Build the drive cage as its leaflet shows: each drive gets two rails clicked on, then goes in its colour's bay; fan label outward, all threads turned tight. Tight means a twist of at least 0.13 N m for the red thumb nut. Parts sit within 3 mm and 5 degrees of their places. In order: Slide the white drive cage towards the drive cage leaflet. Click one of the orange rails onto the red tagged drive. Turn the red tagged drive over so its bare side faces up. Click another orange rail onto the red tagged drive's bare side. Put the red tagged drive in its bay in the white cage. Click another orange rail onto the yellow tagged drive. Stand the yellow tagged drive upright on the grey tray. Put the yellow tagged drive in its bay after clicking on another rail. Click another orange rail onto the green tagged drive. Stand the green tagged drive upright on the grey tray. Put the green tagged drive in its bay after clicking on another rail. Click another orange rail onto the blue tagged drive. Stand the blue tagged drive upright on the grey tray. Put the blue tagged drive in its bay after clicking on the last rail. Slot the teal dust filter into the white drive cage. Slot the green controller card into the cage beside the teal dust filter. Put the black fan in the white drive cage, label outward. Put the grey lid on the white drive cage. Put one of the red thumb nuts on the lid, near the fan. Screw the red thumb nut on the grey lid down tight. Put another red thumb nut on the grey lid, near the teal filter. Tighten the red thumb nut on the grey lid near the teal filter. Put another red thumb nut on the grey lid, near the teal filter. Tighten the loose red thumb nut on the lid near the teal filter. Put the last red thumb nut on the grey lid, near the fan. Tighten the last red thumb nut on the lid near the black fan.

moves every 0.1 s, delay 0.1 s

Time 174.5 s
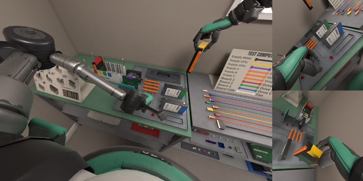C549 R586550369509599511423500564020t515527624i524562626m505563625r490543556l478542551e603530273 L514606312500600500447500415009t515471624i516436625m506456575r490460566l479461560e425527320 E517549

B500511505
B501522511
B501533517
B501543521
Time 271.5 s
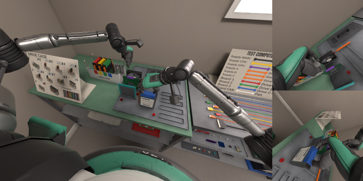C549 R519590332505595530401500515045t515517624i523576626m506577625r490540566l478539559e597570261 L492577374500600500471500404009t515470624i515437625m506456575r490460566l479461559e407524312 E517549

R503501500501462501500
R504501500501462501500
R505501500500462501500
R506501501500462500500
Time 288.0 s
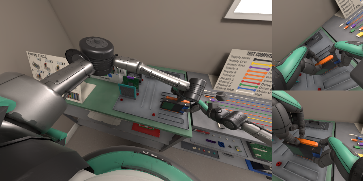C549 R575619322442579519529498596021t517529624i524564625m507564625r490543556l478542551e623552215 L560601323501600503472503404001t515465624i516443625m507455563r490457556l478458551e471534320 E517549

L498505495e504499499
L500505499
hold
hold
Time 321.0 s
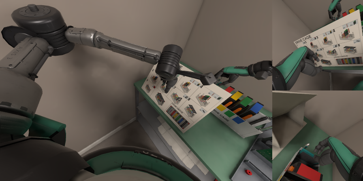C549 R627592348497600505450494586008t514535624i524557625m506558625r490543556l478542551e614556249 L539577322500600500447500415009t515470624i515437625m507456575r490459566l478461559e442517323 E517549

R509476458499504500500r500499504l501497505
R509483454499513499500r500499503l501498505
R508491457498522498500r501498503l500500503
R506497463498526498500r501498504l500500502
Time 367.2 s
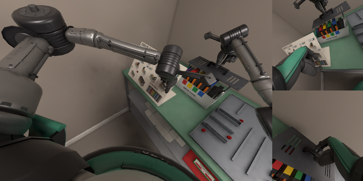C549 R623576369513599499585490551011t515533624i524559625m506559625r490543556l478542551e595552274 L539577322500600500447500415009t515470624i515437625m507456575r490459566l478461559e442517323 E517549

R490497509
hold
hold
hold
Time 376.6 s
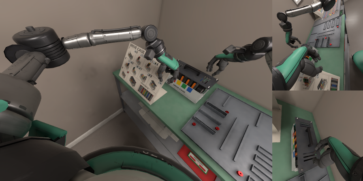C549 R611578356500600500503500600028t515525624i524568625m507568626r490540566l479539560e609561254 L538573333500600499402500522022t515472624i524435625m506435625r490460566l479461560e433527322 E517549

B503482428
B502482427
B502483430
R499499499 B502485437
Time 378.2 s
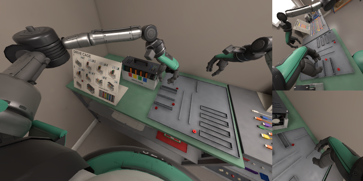C549 R611579356500600500503500600028t515525624i524568625m507568625r490540566l479539560e609561254 L538573333500600499402500522022t515472624i524435625m506435625r490460566l479461560e432527323 E517549

L499524500
L498540499
L498552499e500519499
L498558500501499500500
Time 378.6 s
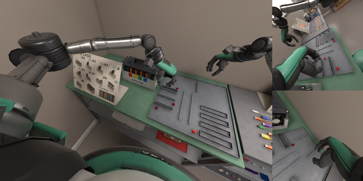C549 R611578356500600500503500600028t515525624i524568625m507568625r490540566l479539560e609561254 L538583333500600499402500522022t515472624i524435625m506435625r490460566l479461560e432532322 E517549

L498558500501499500500
L498559499
L498556499e506524496
L498544499
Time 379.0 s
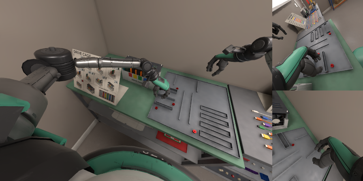C549 R611578356500600500503500600028t515525624i524568625m507568625r490540566l479539560e609561254 L537608333500600499402500521022t515472624i524435625m506435625r490460566l479461560e434542321 E517549

L499530499501499500500
L499516499
hold
hold
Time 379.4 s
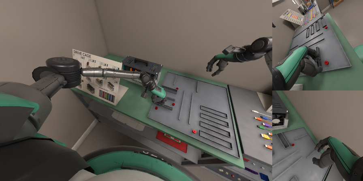C549 R611579356500600500503500600028t515525624i524568625m507568625r490540566l479539560e609561254 L537623333500600500402500521022t515472624i524435625m506435625r490460566l479461560e436549320 E517549

hold
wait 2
L501500500
hold
hold
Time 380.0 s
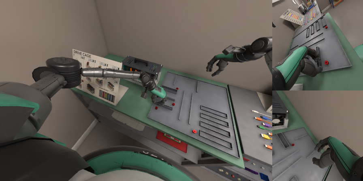C549 R611579356500600500503500600028t515525624i524568625m507568625r490540566l479539560e609561254 L537623333500600500402500520022t515472624i524435625m506435625r490460566l479461560e436549320 E517549

L500499501
hold
L500500499
L499504493500498500500
L499508489500496500500
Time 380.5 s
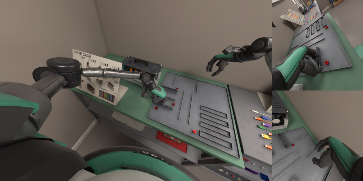C549 R611579356500600500503500600028t515525624i524568625m507568625r490540566l479539560e609561254 L537623333500600500402500520022t515472624i524435625m506435625r490460566l479461560e436549320 E517549

L499511488500496500500
L499513490500496500500
L499512494
L499511498
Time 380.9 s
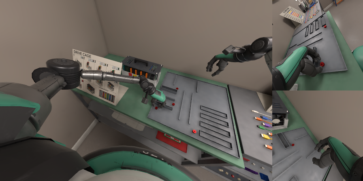C549 R611579356500600500503500600028t515525624i524568625m507568625r490540566l479539560e609561254 L536628329500600500401500515022t515472624i524435625m506435625r490460566l479461560e435550320 E517549

L500507499
hold
hold
hold
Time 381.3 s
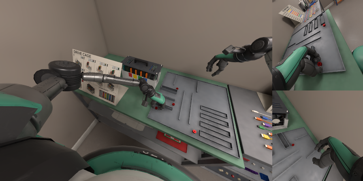C549 R611579356500600500503500600028t515525624i524568625m507568625r490540566l479539560e609561254 L536631328500600500401500514022t515472624i524435625m506435625r490460566l479461560e435552319 E517549

L499500500
L499502500
L500504500
L500505500
L500504500e502499501
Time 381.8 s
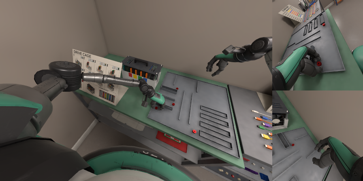C549 R611579356500600500503500600028t515525624i524568625m507568625r490540566l479539560e609561254 L536632328500600500401500514022t515472624i524435625m506435625r490460566l479461560e435552319 E517549

L500504500
L500500500
hold
hold
hold
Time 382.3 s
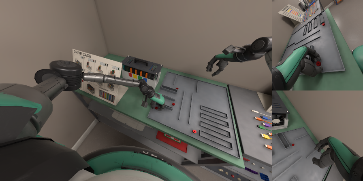C549 R611578356500600500503500600028t515525624i524568625m507568625r490540566l479539560e609561254 L536633328500600500401500514022t515472624i524435625m506435625r490460566l479461560e436552319 E517549

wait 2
L500499500t499500500
Lt499497500i500502500m500502500
Lt500495500i500504500m500504500
L500499500500501500500t500495500i500504500m500504500
Lt500496500i500504500m500505500
L500500500500500500500t500496500i500504500m500505500
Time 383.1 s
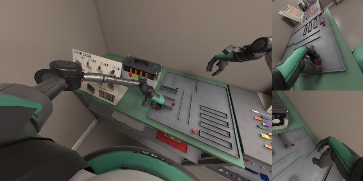C549 R611578356500600500503500600028t515525624i524568625m507568625r490540566l479539560e609561254 L536632328500600500401500515014t515468624i524439625m506438625r490460566l479461560e436552319 E517549

Lt500501500i500504500m500499500
Li500505500m500499500
Li500505500
L500499500t500493498i499501499m500504499l500500499
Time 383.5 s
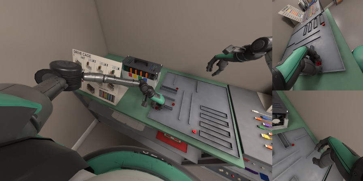C549 R611578356500600500503500600028t515525624i524568625m507568625r490540566l479539560e609561254 L536632328500600500401500515013t515469625i524443626m506439626r490460566l479461560e436552319 E517549

L500495500t501490498i499500499m500505499r500500497l500500497
L500490500t501492498i499499499
L500488500t501493498i499501499m500504498r500500497
L500489499t500493498i499503499m500506497r500500497l501499498
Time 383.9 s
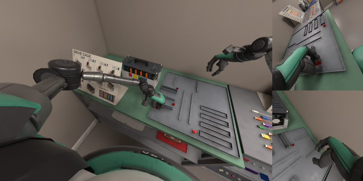C549 R611578356500600500503500600028t515525624i524568625m507568625r490540566l479539560e609561254 L536630328500600500401500515011t516466624i524442625m506439626r490460564l479461557e435551319 E517549

L500493500t500492498r500500497l501499498
L500497500r500500497l501499498
Lr500500497l500500498
Ll500500498
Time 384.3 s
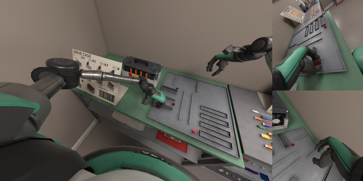C549 R611578356500600500503500600028t515525624i524568625m507568625r490540566l479539560e609561254 L536627328500600500401500514010t516466624i523443625m506439626r490460560l479460555e435549320 E517549

L500498500t499492498r500499497l500500498
L500489503
L500478506l500499498
L499464510
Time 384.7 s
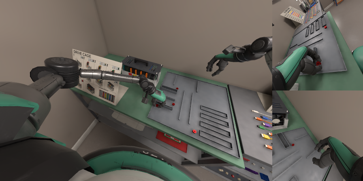C549 R611578356500600500503500600028t515525624i524568625m507568625r490540566l479539560e609561254 L536624329500600500401500515010t515466624i523443625m506439626r490459557l479459553e434549320 E517549

L498452514r500499499
L498446515500499500500t500491497
L498446516499498500500t500489497i500503499m499507497r499499499e495476503
L497448521499494500500i500504499r499498499e494475502
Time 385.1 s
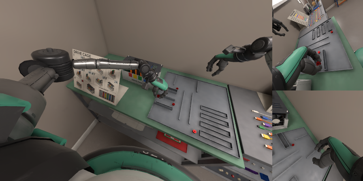C549 R611578356500600500503500600028t515525624i524568625m507568625r490540566l479539560e609561254 L535604335500600501401500513010t515466624i523443625m506439626r490458557l478459551e431541321 E517549

L497452526500488500500e495477501
L496467528500481500500e495483500
L496482529500475500500e497485500
L496493529500473500500e498488500
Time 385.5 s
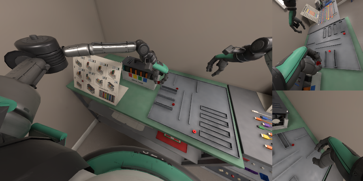C549 R611579356500600500503500600028t515525624i524568625m507568625r490540566l479539560e609561254 L534587346500600500400500491009t515465624i524443625m506439625r490457556l478458551e429532322 E517549

L497497528500473500500
L497500527500472500500
L497500526500472500500
L496500526500473500500
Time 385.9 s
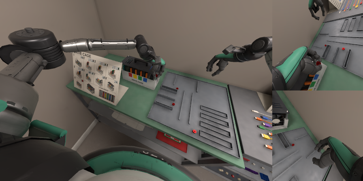C549 R611578356500600500503500600028t515525624i524568625m507568625r490540566l479539560e609561254 L533585358500600499413500451009t515465624i524443625m506439625r490457556l478458551e430528322 E517549

L496500527501473500500
L497500526501473500500e514494503
L497500525500474501500
L497500520500479501500
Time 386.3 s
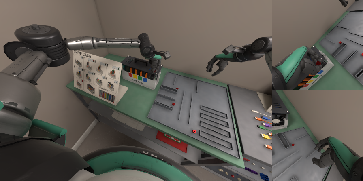C549 R611578356500600500503500600028t515525624i524568625m507568626r490540566l479539560e609561254 L531585370501600500439500421009t515465624i524443625m506439625r490457556l478458551e434526323 E517549

L498500513500485500500
L499500507501492500500
hold
hold
